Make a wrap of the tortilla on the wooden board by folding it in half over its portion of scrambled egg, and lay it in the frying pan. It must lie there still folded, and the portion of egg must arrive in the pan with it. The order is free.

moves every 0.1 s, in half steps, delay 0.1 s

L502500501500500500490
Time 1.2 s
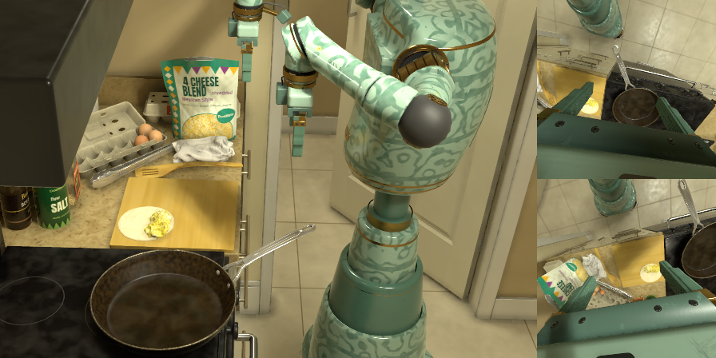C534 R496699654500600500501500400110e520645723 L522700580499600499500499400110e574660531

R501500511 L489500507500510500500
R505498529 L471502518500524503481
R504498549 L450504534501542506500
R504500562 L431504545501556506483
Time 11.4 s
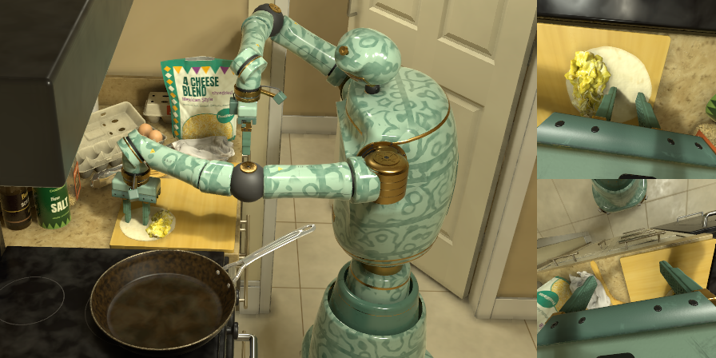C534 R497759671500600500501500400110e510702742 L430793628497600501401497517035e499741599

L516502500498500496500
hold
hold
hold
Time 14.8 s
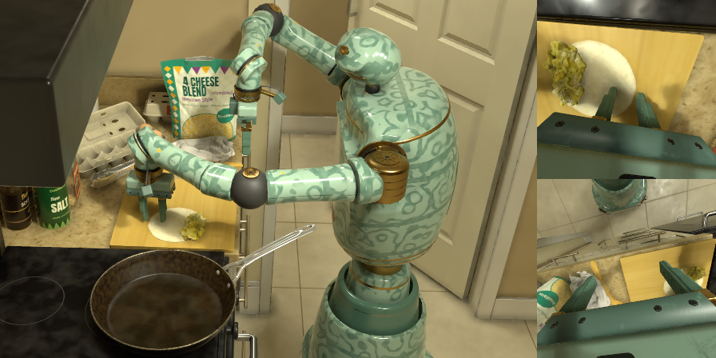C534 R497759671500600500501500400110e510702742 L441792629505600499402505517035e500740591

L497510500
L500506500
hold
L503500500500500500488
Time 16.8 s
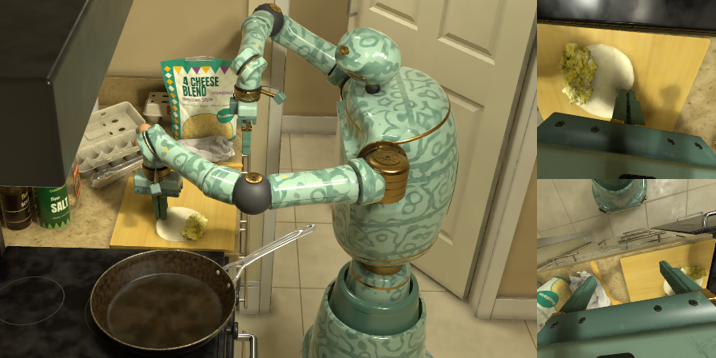C534 R497759671500600500501500400110e510702742 L445790628503600499401503517003e502739585

hold
L514474498500500503500
L528452497502500507500
L550448491503500510500
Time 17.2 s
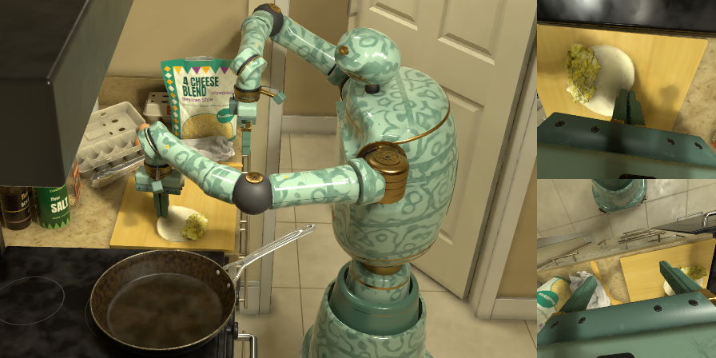C534 R497759671500600500501500400110e510702742 L448784627501600500401500517003e503736581

L568458488501500508500
L575478486502500507500
L574498487502500507500
L570522486502500507500
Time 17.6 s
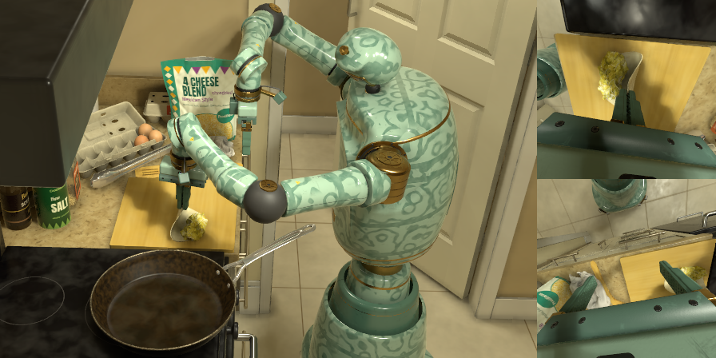C534 R497759671500600500501500400110e510702742 L461779625494600501402494517003e508733569

L561536487501500506500
L542538492500500503500
L525532497
L511522499
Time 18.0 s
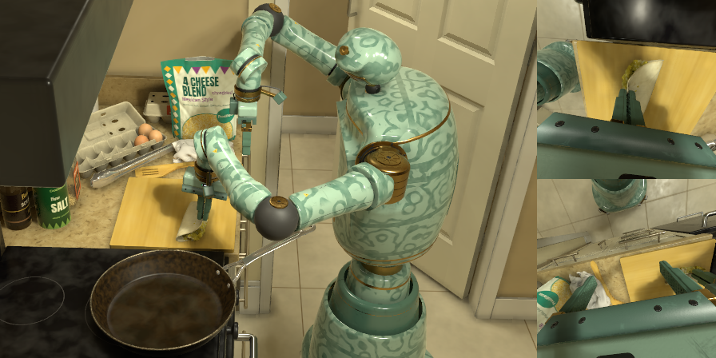C534 R497759670500600500501500400110e510702742 L472786623489599502402489516003e514736560

L507512501
L515506497500500497500
L524500496498500496523
L518482497499500494500
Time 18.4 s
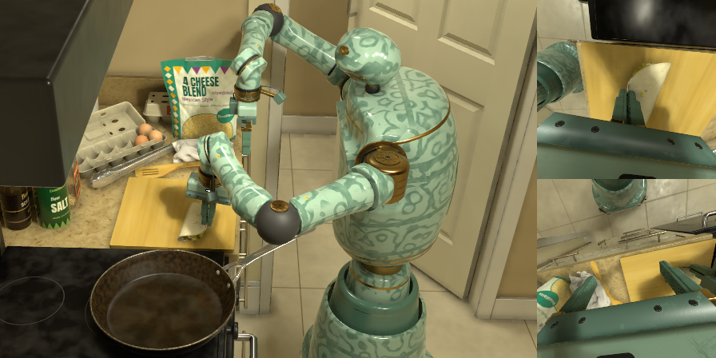C534 R497759671500600500501500400110e510702742 L475788622491600501402491517018e515738558

L506468499499500492512
L482466503497500490500
L464474507499500492540
L464486507499500494540
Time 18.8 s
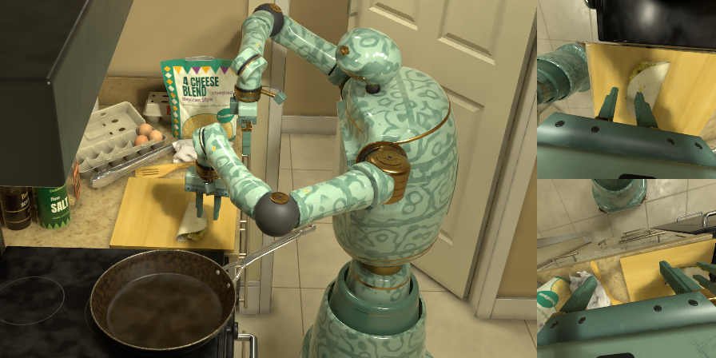C534 R497759671500600500501500400110e510702742 L472782623498600501401497517060e513733562

L473496504498500499540
L486498502
hold
hold
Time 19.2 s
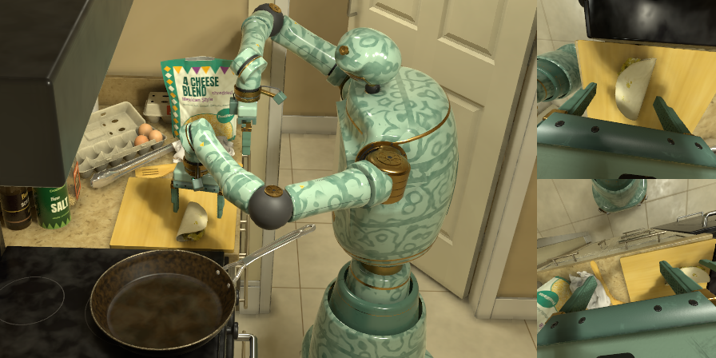C534 R497759671500600500501500400110e510702742 L468782624498600500401498517100e511733564

L490526503502496501500
L482550503500494500500
L488552503500496500500
L498540503
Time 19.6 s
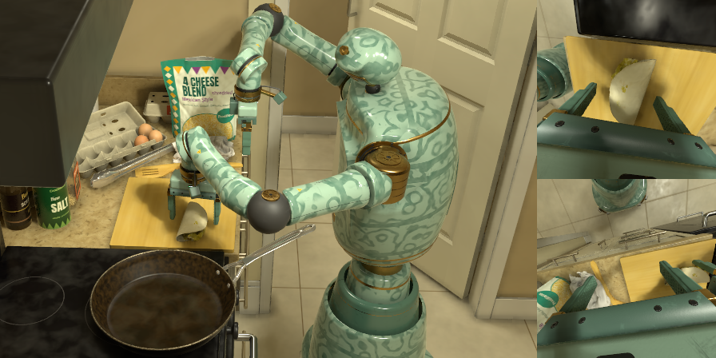C534 R497759671500600500501500400110e510702742 L466789624499600500401499514100e510736565

L503526500
L501514498500500500468
L499506502
L496504502
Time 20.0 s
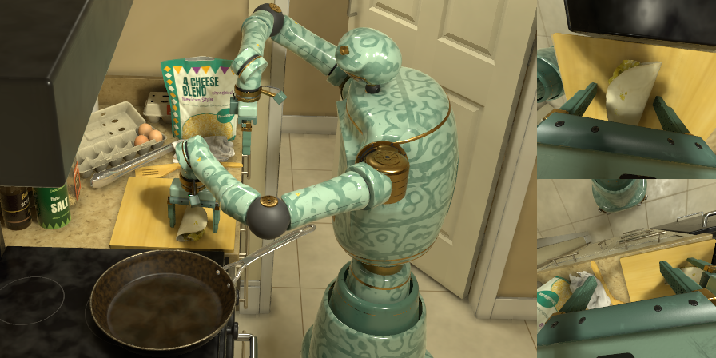C534 R497759671500600500501500400110e510702742 L466794624499600500401499513082e510740566

hold
L498502499500500503477
hold
L500502500500500500497
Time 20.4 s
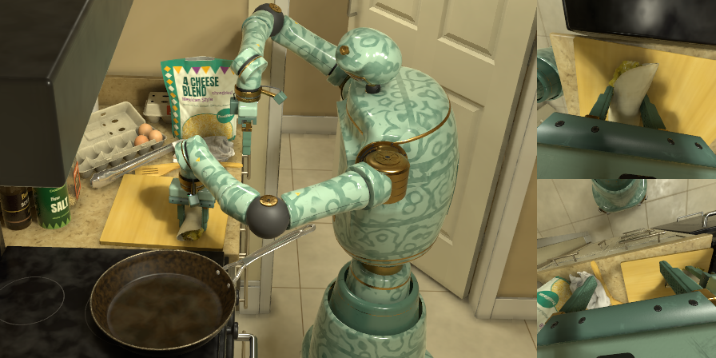C534 R497759671500600500501500400110e510702742 L465794624498600500401498514046e510740566

hold
hold
L500502500502500501490
L500502500502500501490
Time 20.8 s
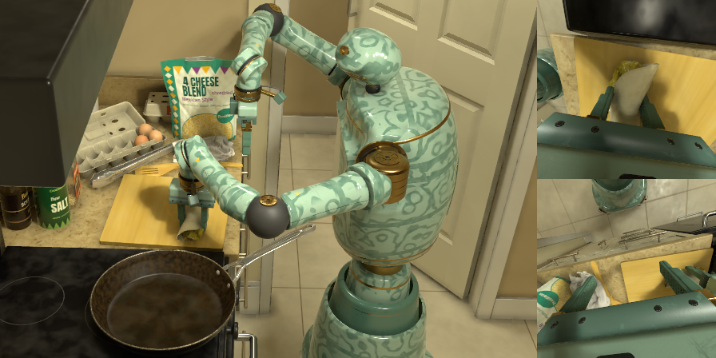C534 R497759671500600500501500400110e510702742 L465794624498600501401498513036e510740566

L500502500500500500494
hold
L500502500500500500490
L502502501500500500490
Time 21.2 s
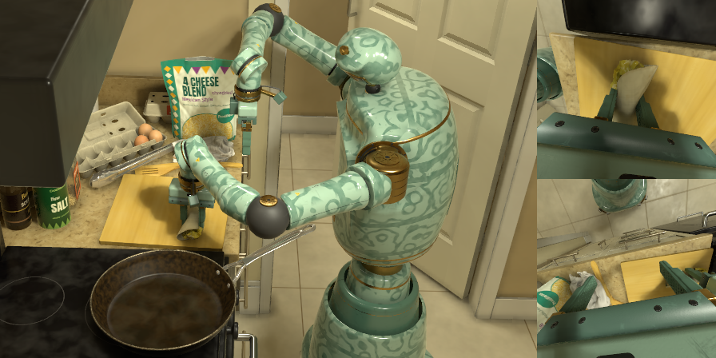C534 R497759671500600500501500400110e510702742 L465794624498600500401498513024e510740566

L503502500500500500507
hold
L502502501500500500497
hold
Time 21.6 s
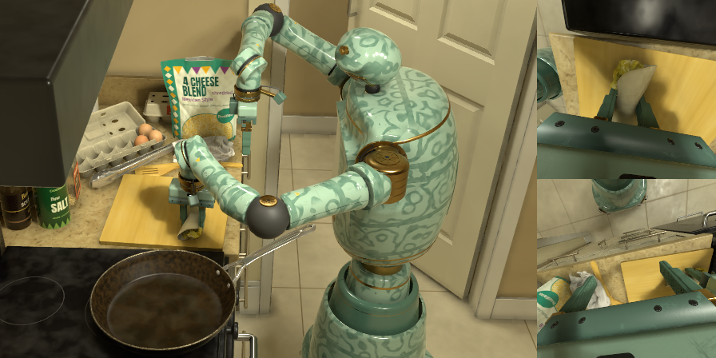C534 R497759671500600500501500400110e510702742 L465794624498600500401498513032e510740566

hold
L500500500
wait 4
L503490500
L503478500
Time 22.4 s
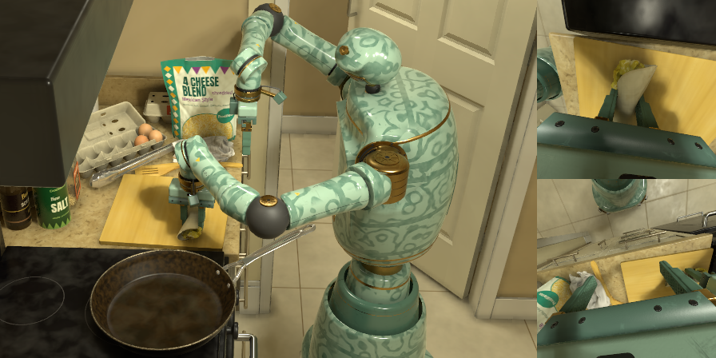C534 R497759671500600500501500400110e510702742 L465793624498600500401498513030e510740566

L503460500
L503444500
L502440501
L500446500
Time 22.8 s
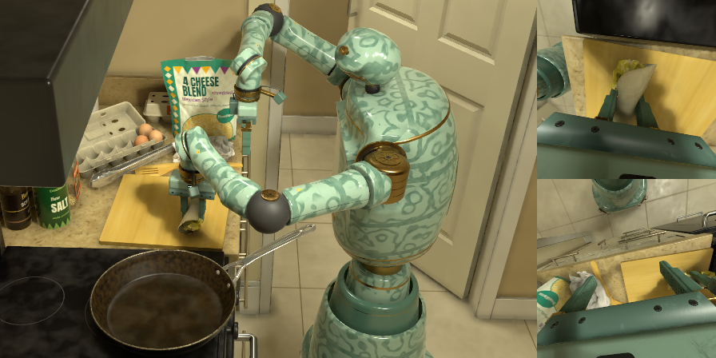C534 R497759671500600500501500400110e510702742 L465786624498600501401498513030e510735566

L500468500
hold
hold
L500498500
hold
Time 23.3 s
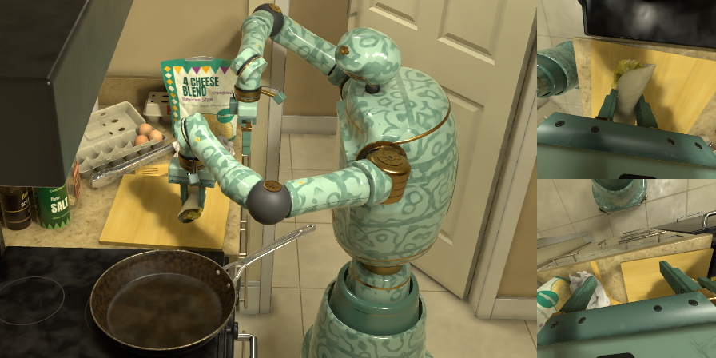C534 R497759671500600500501500400110e510702742 L465778624498600501401498513030e510731566

L502490491
L503478474
L500468452
L500464429
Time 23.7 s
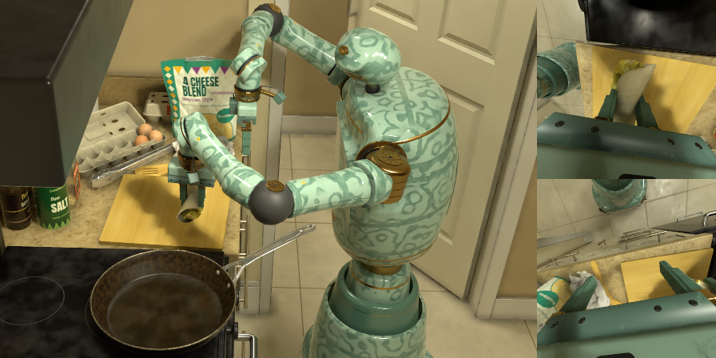C534 R497759671500600500501500400110e510702742 L465774618498600501401498513030e513729563

L500468416
L501474409498500499500
L499482408
L498486406
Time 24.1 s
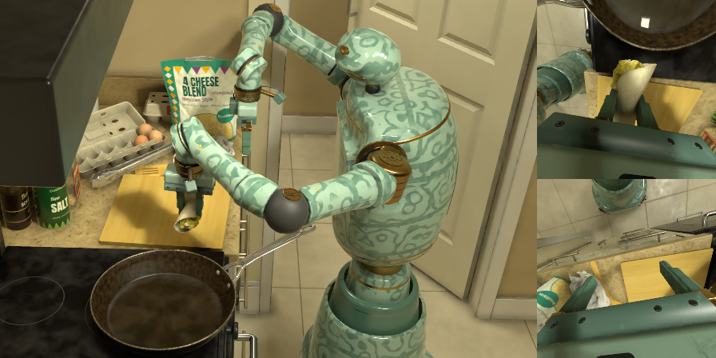C534 R497759671500600500501500400110e510702742 L465769599499600500401499513030e521728553

L499492405
L501496406
L501500406
L499504408
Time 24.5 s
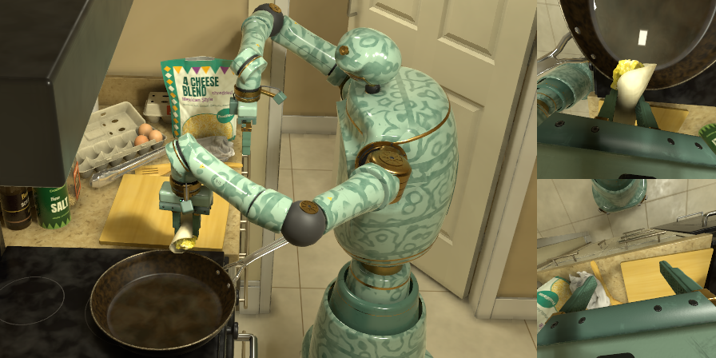C534 R497759670500600500501500400110e510702742 L465768580499600500401499513030e527729547

L499510408
L499514408
L500522410498500499500
L499532418
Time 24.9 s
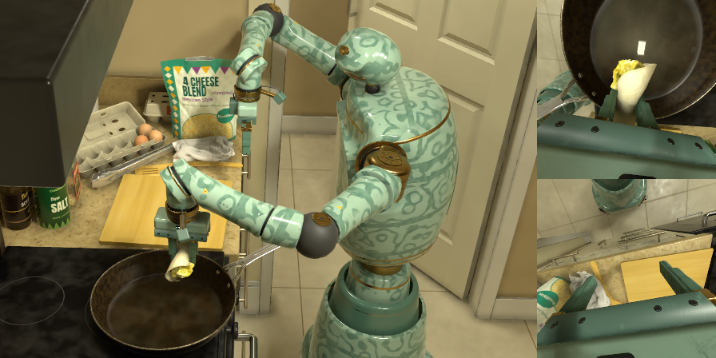C534 R497759670500600500501500400110e510702742 L465772557500600500401500513030e534733541

L498544435
L500552459
L497552482
L484546498
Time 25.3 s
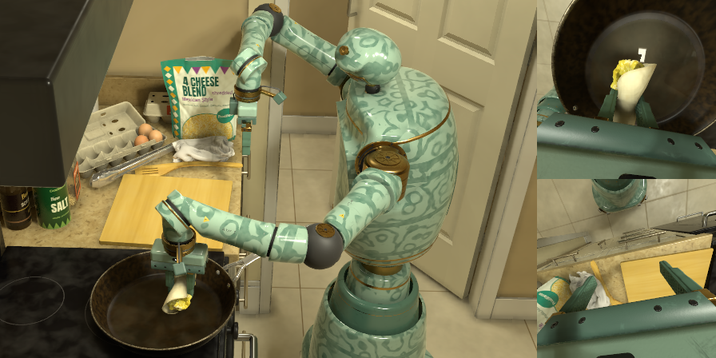C534 R497759670500600500501500400110e510702742 L464783547500600500401500513030e535738539

L476538504
L476532504
L481526505
L485518503
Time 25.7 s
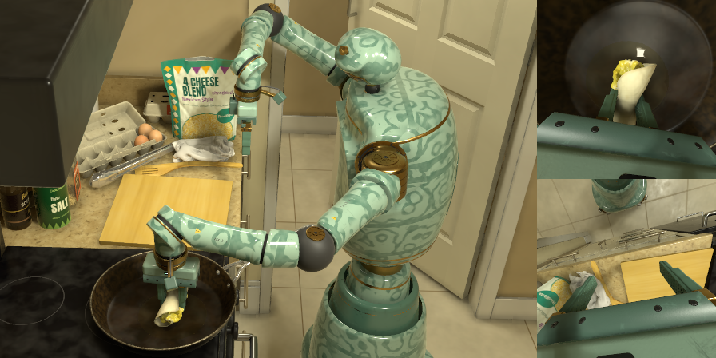C534 R497759671500600500501500400110e510702742 L459790547500600500401500513030e532741542

L490510503
L496504502
hold
hold
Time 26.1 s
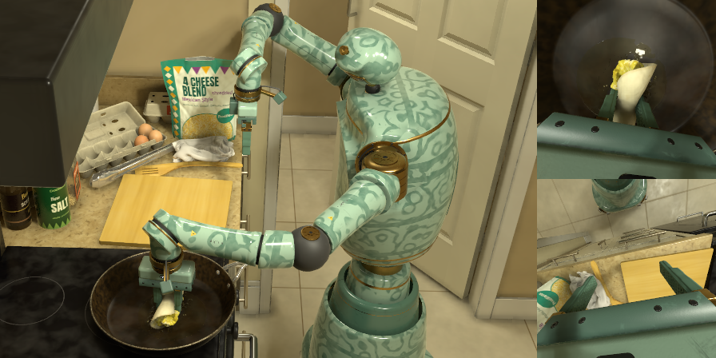C534 R497759671500600500501500400110e510702742 L457792548500600500401500513030e530742543

hold
L503498500500500500514
L508498499
L514498498500500500528
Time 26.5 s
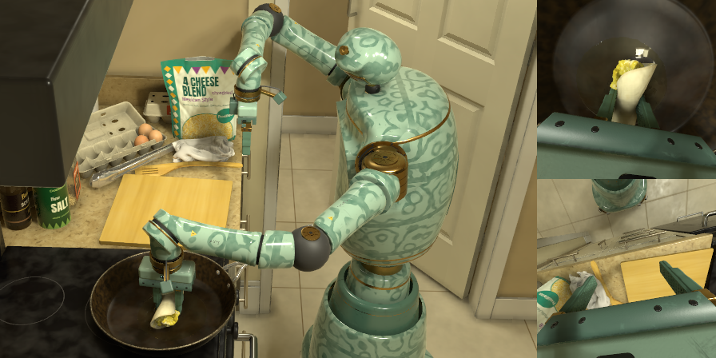C534 R497759671500600500501500400110e510702742 L458792548500600500401500513044e530742543

L517498498
L518498497500500500518
L520498498
L520498498500500500504
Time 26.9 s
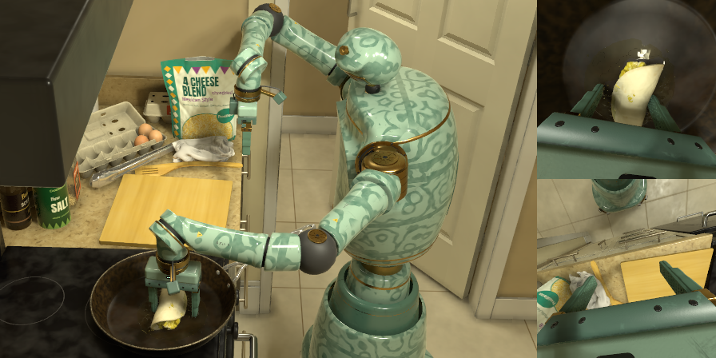C534 R497759671500600500501500400110e510702742 L461792547500600500401500513078e533742541

L516494500
L508488499
L504480501
L502472501
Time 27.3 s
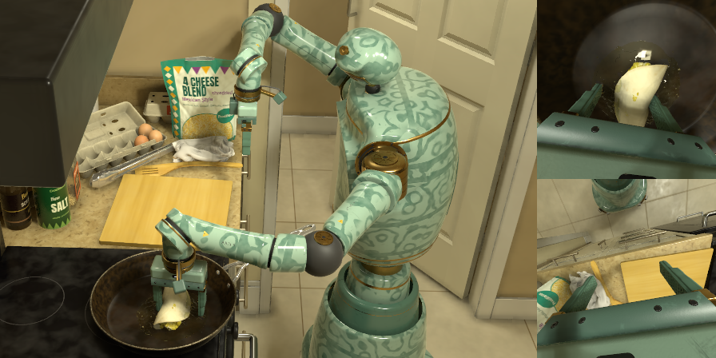C534 R497759671500600500501500400110e510702742 L464790547500600500401500513082e536741539

L502460501
L502450501
L500438500
L500428500
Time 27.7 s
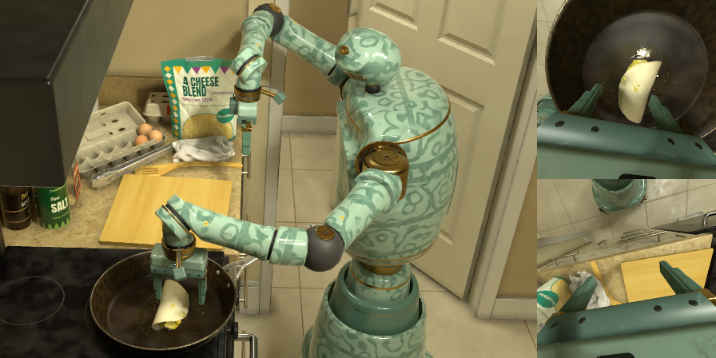C534 R497759670500600500501500400110e510702742 L464779547500600500401500513082e535737539

L503426500
L503434500
L500462500
L500488500
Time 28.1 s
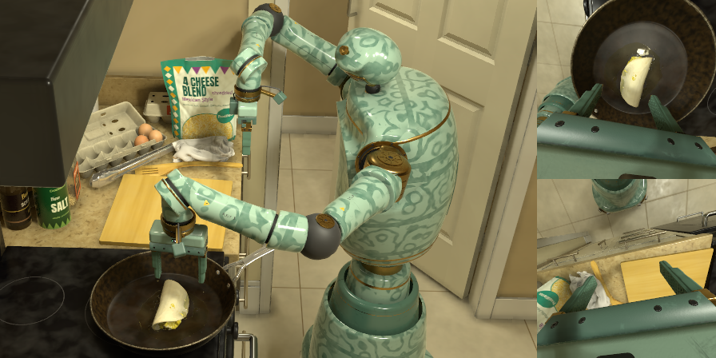C534 R497759671500600500501500400110e510702742 L464766547500600500401500513082e534732541

hold
hold
hold
L502498501
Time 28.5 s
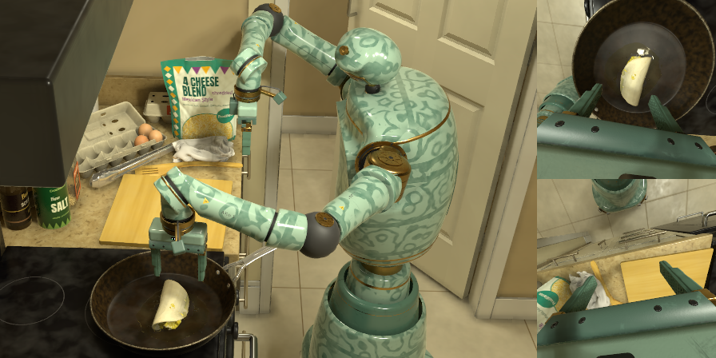C534 R497759671500600500501500400110e510702742 L464766547500600500401500513082e534732541

hold
hold
hold
hold
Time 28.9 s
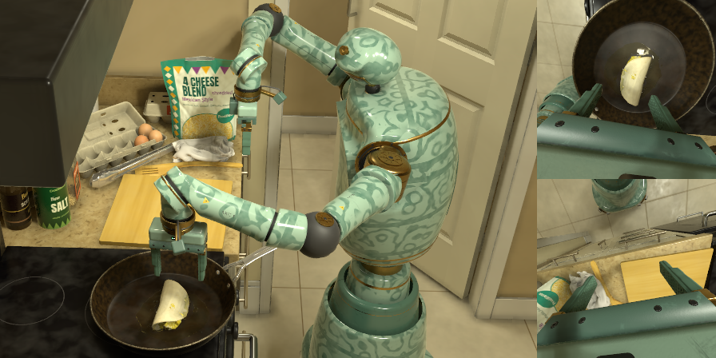C534 R497759671500600500501500400110e510702742 L464766547500600500401500513082e534731541

hold
hold
hold
hold
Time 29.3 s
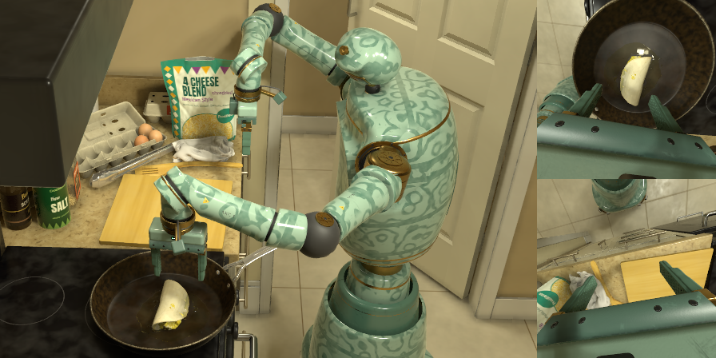C534 R497759671500600500501500400110e510702742 L464766547500600500401500513082e534731541

hold
hold
hold
hold
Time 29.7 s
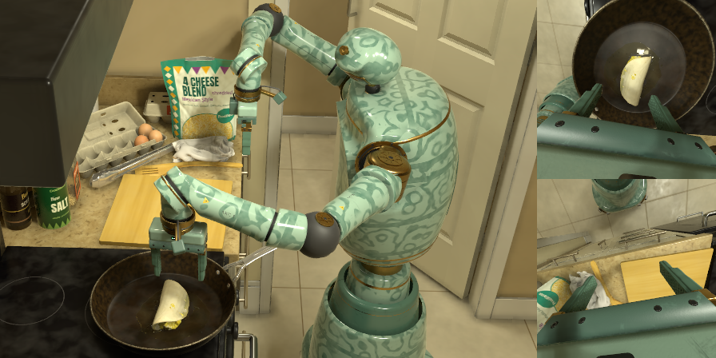C534 R497759671500600500501500400110e510702742 L464766547500600500401500513082e534731541

hold
hold
hold
hold
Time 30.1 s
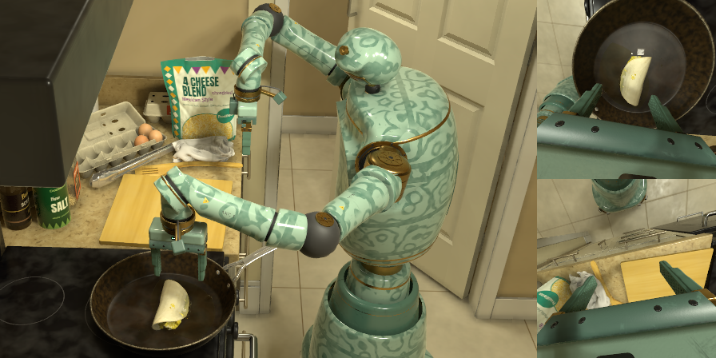C534 R497759671500600500501500400110e510702742 L464766547500600500401500513082e534731541

hold
hold
hold
hold
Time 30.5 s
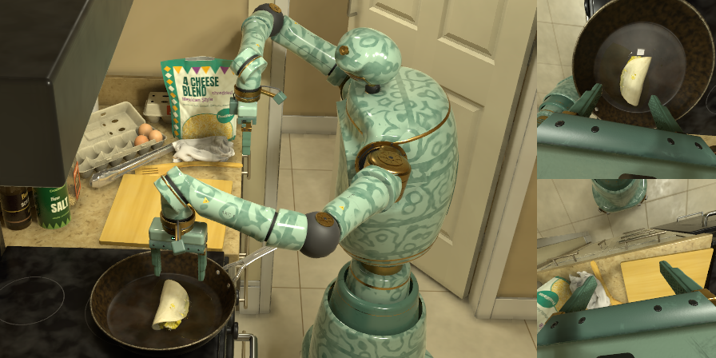C534 R497759671500600500501500400110e510702742 L464766547500600500401500513082e534731541

done
